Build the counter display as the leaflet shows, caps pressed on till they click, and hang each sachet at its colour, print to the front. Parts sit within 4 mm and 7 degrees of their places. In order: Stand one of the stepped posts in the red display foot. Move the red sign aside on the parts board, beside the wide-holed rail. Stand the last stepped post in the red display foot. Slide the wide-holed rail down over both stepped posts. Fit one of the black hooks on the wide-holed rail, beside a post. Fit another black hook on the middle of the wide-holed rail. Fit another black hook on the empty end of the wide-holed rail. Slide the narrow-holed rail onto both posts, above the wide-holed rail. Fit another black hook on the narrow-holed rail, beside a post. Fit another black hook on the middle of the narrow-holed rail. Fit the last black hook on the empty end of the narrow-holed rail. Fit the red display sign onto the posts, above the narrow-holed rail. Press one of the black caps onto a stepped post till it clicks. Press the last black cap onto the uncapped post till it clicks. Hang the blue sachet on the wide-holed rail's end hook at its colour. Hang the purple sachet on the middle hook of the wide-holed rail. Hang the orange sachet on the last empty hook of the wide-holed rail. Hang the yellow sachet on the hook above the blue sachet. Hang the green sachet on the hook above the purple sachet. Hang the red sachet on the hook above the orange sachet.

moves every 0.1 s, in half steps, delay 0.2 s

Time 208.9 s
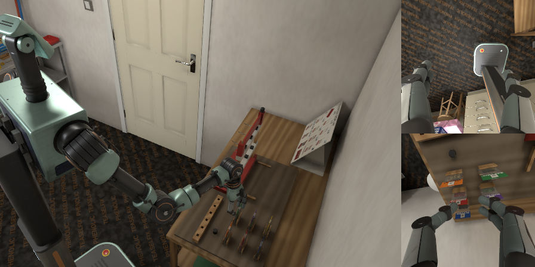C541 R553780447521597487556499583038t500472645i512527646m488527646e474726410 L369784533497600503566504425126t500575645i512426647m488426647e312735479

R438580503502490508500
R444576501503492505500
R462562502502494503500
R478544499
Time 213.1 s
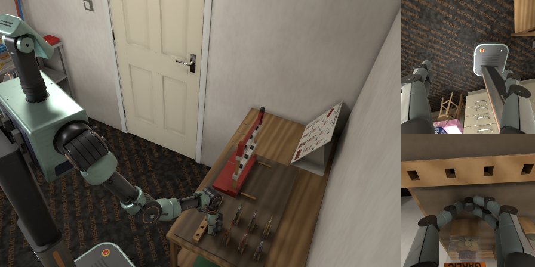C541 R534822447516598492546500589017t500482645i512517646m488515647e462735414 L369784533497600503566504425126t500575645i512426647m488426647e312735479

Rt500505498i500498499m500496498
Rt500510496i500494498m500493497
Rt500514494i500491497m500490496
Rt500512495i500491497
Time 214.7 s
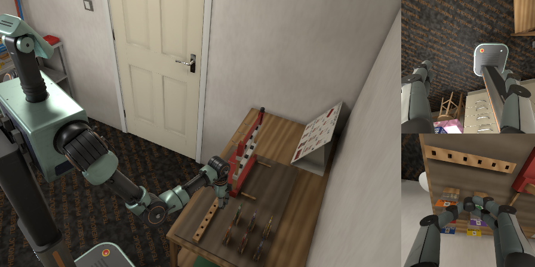C541 R541781458517598495524500597012t500485645i512516646m488512646e468731411 L369784533497600503566504425126t500575645i512426647m488426647e312735479

R534398545498472501500
R534400547498472501500
R530404549498472501500
R530404552500472500500
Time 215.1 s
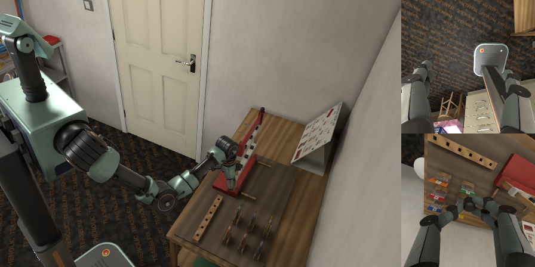C541 R549760468518598498504502600012t500485645i512516646m488512646e476725421 L369784533497600503566504425126t500575645i512426647m488426647e312735479

R530402557500470500500
R527408559500470500500
R524408565501468502500
R519414570501468502500
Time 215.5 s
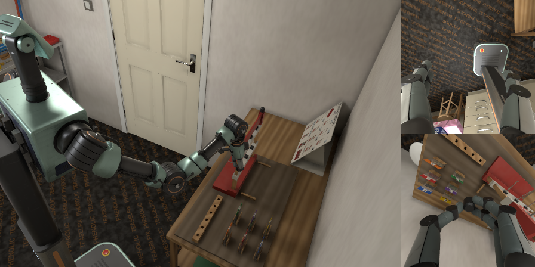C541 R555741479518598501483502598012t500485645i512516646m488512646e484714433 L369784533497600503566504425126t500575645i512426647m488426647e312735479

R516420577502468499500
R512428582502468499500
R507446576502470499500
R499472559503476501500
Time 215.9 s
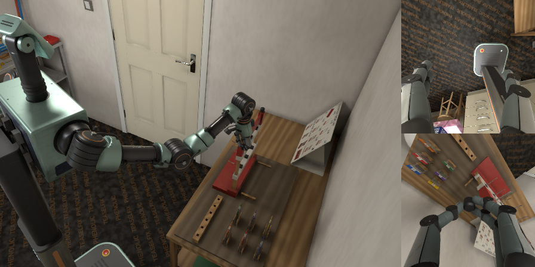C541 R560724494516599506461501592012t500485645i512516646m488512646e489698448 L369784533497600503566504425126t500575645i512426647m488426647e312735479

R497496537503486501500
R498508515
R498512501
R498508497
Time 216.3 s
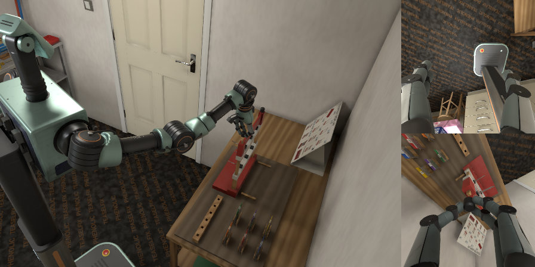C541 R560720506514599509448500585012t500485645i512516646m488512646e489685456 L369784533497600503566504425126t500575645i512426647m488426647e312735479

R498502497
hold
hold
hold
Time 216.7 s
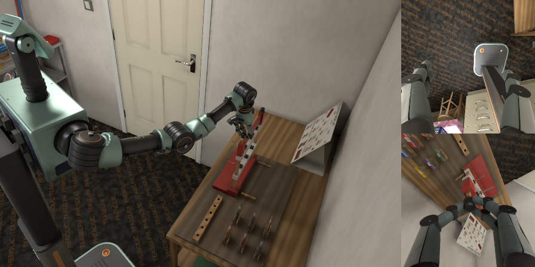C541 R561721506514599509448500585012t500485645i512516646m488512646e489685456 L369784533497600503566504425126t500575645i512426647m488426647e312735479

hold
hold
R496498498
R495498496
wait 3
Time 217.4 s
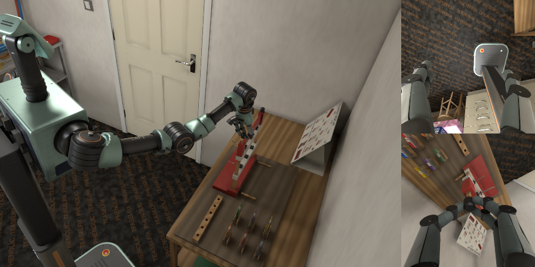C541 R560722505515599509448500585012t500485645i512516646m488512646e489686456 L369784533497600503566504425126t500575645i512426647m488426647e312735479

R499510498503500501500
R498522497504500502500
R498524497504500502500
R498516497
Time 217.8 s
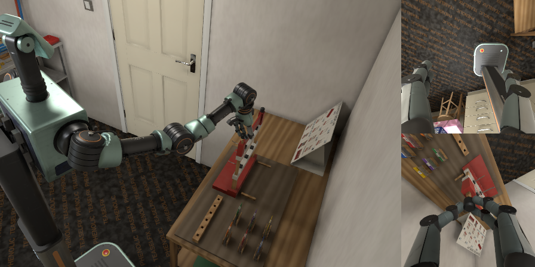C541 R560723505514598510448499585012t500485645i512516646m488512646e489687456 L369784533497600503566504425126t500575645i512426647m488426647e312735479

R498512497
R496512498
R497510499
R497508499
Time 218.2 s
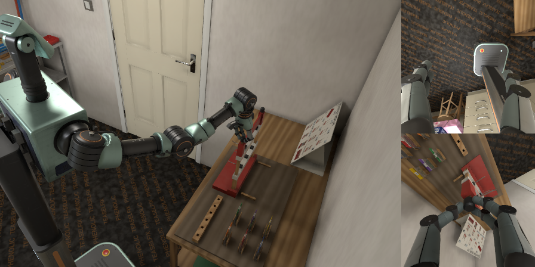C541 R561727505513598512448497585012t500485645i512516646m488512646e489689455 L369784533497600503566504425126t500575645i512426647m488426647e312735479

hold
hold
hold
R496500498t500520490i500483493m500483492
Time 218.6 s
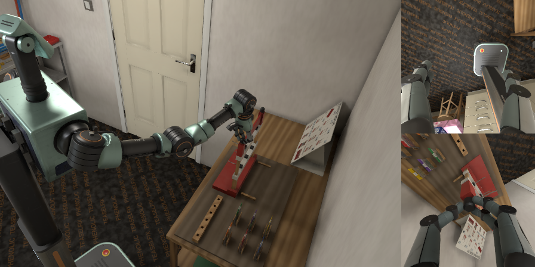C541 R561729505513598512448497585012t500485645i512516646m488512646e489690454 L369784533497600503566504425126t500575645i512426647m488426647e312735479

Rt500531481i500474487m500474486
R496502498t500534478i500471485m500472484
R497504499
R497510499t500533479m500473485
R496516498m500473486
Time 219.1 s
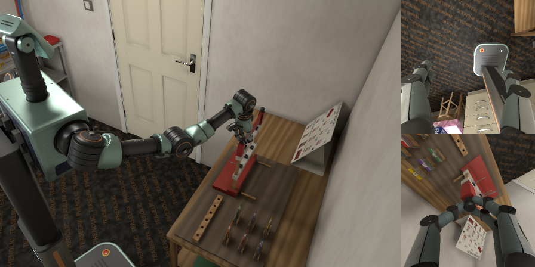C541 R560729505513598512448497585009t500486644i512515646m488511645e489690454 L369784533497600503566504425126t500575645i512426647m488426647e312735479

R496524498t500532480i500471485
R498528497
R501530497
R501530497t500533479i500472486
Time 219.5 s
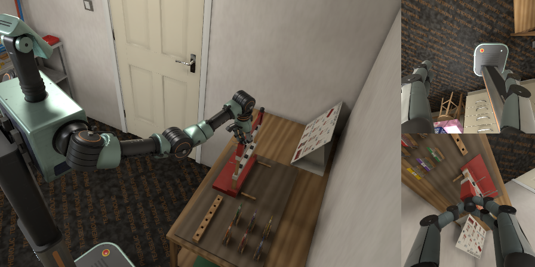C541 R560730505514598512448497585009t500487643i512515646m488510645e488690454 L369784533497600503566504425126t500575645i512426647m488426647e312735479

hold
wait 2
R499520494
R499510494
R500502496
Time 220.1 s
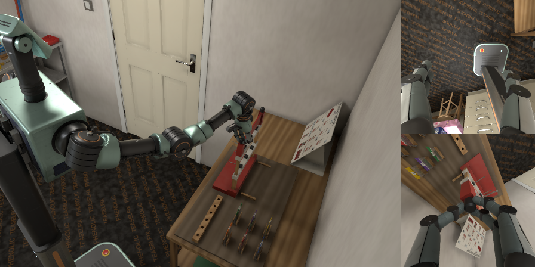C541 R560730506514598513448497585008t500487643i512516645m488510645e489690454 L369784533497600503566504425126t500575645i512426647m488426647e312735479

R499492498
R498492497
hold
hold
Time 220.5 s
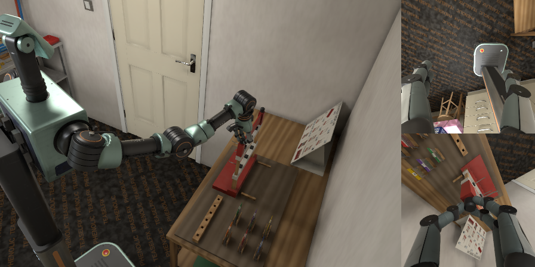C541 R561730505513598512448497585008t500487643i512516646m488510645e489690454 L369784533497600503566504425126t500575645i512426647m488426647e312736479

hold
hold
R497494499
Rt500525486i500478490m500479489
Rt500509496i500492497m500493497
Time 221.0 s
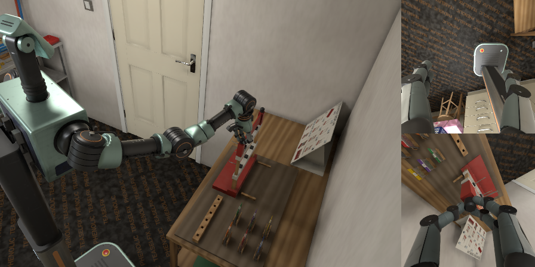C541 R561730505513598512448497585008t500487643i512516646m488510645e489690454 L369784533497600503566504425126t500575645i512426647m488426647e312735479

R496498498t500499500i500501500m500501500
Rt500498500i500502500m500502500
Rt500497500i500503500m500503500
Rt500497500i500504500m500504500
Rt500492501i500507500m500512500
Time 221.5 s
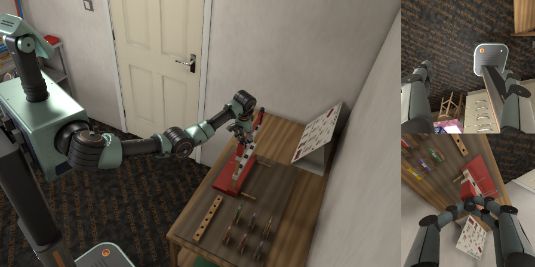C541 R561730505513598512448497585013t500485644i512518646m488512646e489690454 L369784533497600503566504425126t500575645i512426647m488426647e312735479

Rm500513500
Rt500494501i500503500m500509500
Rt500497501m500503500
Rt500498501
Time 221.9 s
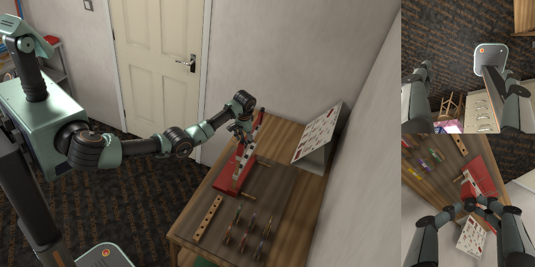C541 R561730505513598512448497585027t500479644i512524646m488521646e489690454 L369784533497600503566504425126t500575645i512426647m488426647e312735479

hold
R497494499t500503500i500497500m500497500
R497474499t500505500i500496500m500496500
R499452498
R504444491503508498500t500504500i500496500m500496500
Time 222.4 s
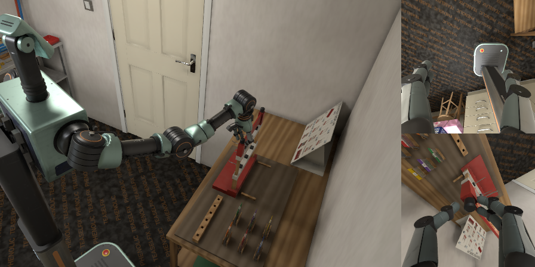C541 R561729505513598511448497585030t500477645i512524646m488523646e489690454 L369784533497600503566504425126t500575645i512426647m488426647e312735479

R508448483508516498500t500504500i500496500m500496500
R514474473511524495500i500496500
R520492467515532493500t500499500i500499500m500500501
R523510460517536494500t500508497i500495498m500495498
